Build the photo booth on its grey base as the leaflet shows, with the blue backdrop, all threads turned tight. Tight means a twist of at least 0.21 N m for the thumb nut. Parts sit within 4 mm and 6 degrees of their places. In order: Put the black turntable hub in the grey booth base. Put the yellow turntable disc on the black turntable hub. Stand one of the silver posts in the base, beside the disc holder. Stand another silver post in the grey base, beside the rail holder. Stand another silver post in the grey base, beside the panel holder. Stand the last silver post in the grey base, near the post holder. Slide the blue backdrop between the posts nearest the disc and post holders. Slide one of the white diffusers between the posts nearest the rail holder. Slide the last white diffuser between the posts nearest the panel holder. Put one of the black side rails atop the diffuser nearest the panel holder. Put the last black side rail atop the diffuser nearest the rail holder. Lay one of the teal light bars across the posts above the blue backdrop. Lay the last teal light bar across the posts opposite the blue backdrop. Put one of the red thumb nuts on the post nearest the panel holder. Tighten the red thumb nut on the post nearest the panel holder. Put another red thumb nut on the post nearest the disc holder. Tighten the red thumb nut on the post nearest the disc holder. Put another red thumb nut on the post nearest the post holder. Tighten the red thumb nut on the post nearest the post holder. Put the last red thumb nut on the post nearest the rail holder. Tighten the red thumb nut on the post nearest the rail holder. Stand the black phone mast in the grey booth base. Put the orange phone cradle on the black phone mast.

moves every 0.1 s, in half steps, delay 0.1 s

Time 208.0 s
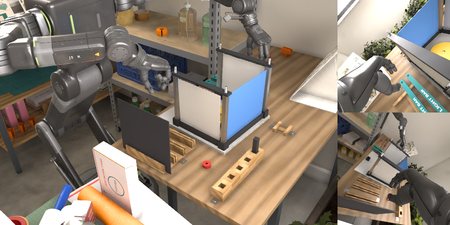C534 R484635487508600505576491564023t515528625i524566626m507566626r490540566l478539559e388588453 L580661578500600498449501586036t515478624i524428626m506427625r490460566l479460559e517600657

L485526522502542500500e503508496
L485524522500542498500e505506493
L487526522500542498500
L485526522500542500500
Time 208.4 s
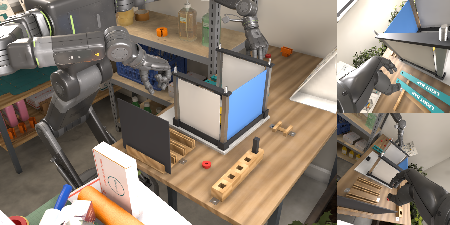C534 R484636487508600505576491564023t515528625i524566626m507566626r490540566l478539559e388588453 L578666583500600499475501597036t515478624i524428626m506427625r490460566l479460559e517602657

L485526522502540500500
L485524522500540500500
L485526524500540500500
L485526524500542500500
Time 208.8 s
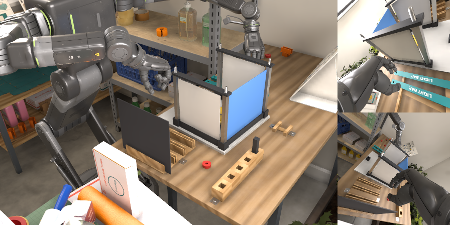C534 R484636487508600505576491564023t515528625i524566626m507566626r490540566l478539559e388588453 L576672587499600499502501600036t515478624i524428626m506427625r490460566l479460559e519605654

L487526522502542498500
L487526522502542498500
L485526520500540500500
L485526522500540500500
